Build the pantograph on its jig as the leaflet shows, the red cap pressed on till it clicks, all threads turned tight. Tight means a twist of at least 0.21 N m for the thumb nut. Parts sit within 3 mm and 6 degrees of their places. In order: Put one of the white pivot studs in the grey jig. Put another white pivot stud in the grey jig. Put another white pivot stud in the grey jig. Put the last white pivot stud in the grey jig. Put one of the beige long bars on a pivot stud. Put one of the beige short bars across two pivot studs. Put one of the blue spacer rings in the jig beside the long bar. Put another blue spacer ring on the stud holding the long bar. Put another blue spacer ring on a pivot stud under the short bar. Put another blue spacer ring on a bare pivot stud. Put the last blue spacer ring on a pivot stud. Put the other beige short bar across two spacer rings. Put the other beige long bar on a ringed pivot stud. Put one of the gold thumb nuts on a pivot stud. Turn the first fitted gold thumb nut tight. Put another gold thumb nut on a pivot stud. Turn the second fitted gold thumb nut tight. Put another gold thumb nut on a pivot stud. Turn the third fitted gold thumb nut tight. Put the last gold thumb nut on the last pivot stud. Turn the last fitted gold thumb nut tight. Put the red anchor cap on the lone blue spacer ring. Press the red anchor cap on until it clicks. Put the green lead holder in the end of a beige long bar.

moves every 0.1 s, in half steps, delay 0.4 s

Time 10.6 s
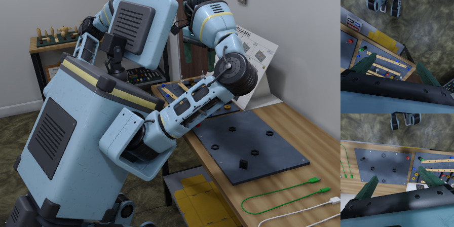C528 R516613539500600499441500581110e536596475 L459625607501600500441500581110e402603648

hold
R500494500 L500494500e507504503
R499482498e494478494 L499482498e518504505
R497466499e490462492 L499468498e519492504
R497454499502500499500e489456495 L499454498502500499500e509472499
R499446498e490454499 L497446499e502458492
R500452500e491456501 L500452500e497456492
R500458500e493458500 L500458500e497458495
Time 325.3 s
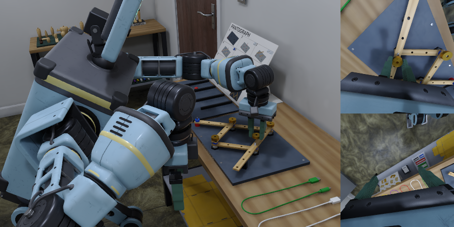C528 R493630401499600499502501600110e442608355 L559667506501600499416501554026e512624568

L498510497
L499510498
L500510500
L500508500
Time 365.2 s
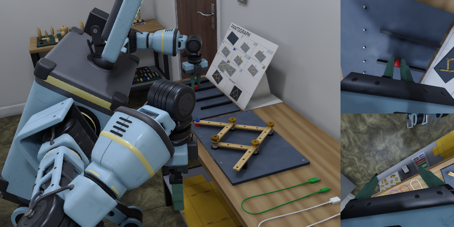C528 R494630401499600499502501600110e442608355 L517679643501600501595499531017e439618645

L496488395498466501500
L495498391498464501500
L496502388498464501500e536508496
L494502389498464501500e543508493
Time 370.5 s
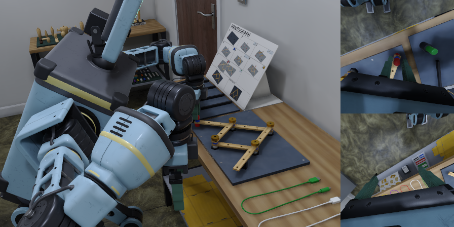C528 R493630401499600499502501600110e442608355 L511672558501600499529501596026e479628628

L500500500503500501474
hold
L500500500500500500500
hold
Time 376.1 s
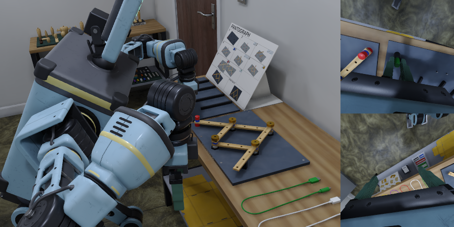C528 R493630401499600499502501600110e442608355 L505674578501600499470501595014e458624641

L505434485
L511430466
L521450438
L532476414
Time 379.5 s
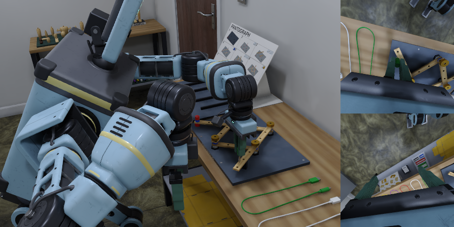C528 R493630401499600499502501600110e442608355 L539661476500600499470501595012e511616548

L492508498
L492508498
L494510499
L497512499
L500512500
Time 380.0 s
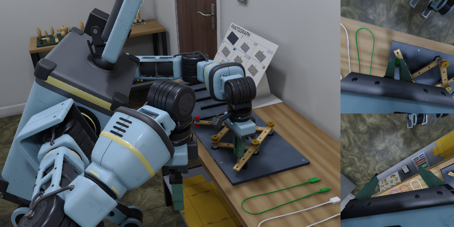C528 R493630401499600499502501600110e442608355 L538662475500600499470501595012e511617548

L500510500
L500510500
L500512500
L501512502
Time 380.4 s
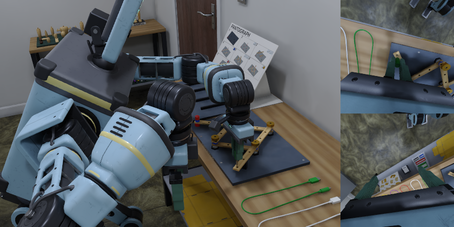C528 R493630401499600499502501600110e442608355 L537665475500600499470501595012e511618548

L500512500
L500512500
L500512500
L500512500
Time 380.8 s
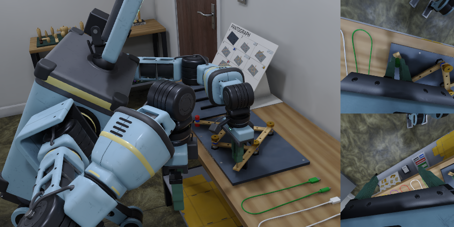C528 R493630401499600499502501600110e442608355 L537667475501600499470501595012e511620548

L500510500
L500510500
L500512500
L500510500
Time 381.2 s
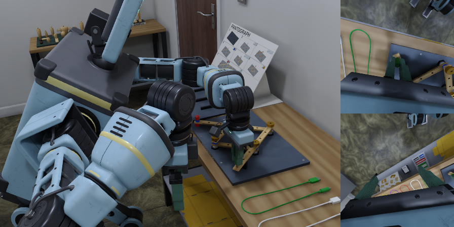C528 R493630401499600499502501600110e442608355 L537670475500600499470501595012e511621549

L500506500
hold
hold
L500500500500500500510
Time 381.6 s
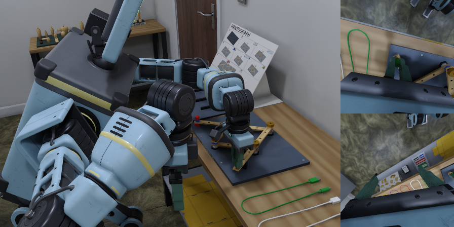C528 R493630401499600499502501600110e442608355 L537672475500600499470501595012e511623549

hold
hold
hold
hold
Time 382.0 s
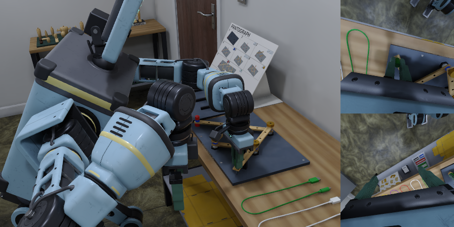C528 R493630401499600499502501600110e442608355 L537672475500600499470501595012e511623549

L500484500
L500462500
L500442500
L500432500498500501507
L490428507e501458509
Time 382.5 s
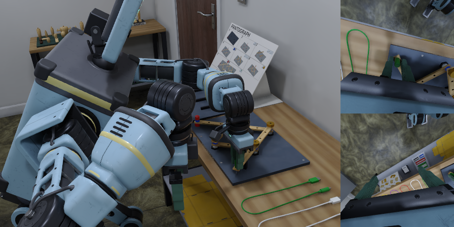C528 R493630401499600499502501600110e442608355 L537672475500600499470501595022e511623549

L476434518500500500514
L462446532
L449462543500500500512e504466553
L445472543e501466557
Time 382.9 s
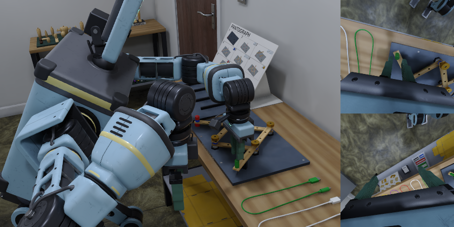C528 R493630401499600499502501600110e442608355 L537661475500600499470501595029e511618548

L448478541501500502505e500480550
L459486532e499490534
L473488520e498492523
L486494512e499498510
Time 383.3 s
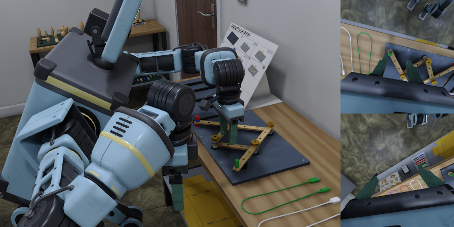C528 R494630401499600500502500600110e442608355 L529649482501600499470502595055e512610557

L494502506
hold
hold
hold
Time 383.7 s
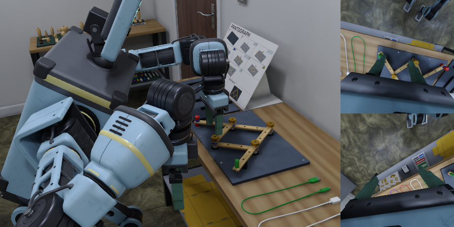C528 R494630401499600500502500600110e442607355 L520645489501600499470501595060e512606565

hold
hold
hold
hold
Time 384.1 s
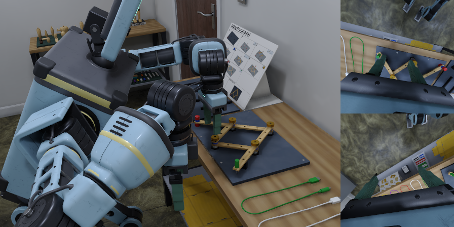C528 R493630401499600500502501600110e442608355 L520645489500600499470501595060e512607566

hold
hold
hold
hold
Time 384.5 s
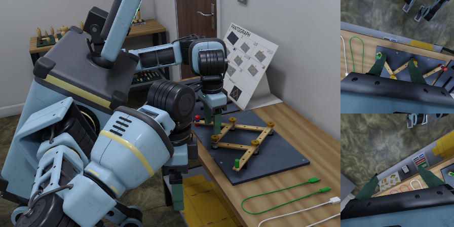C528 R493630401499600499502501600110e442608355 L520645489500600499470501595060e512607566

done
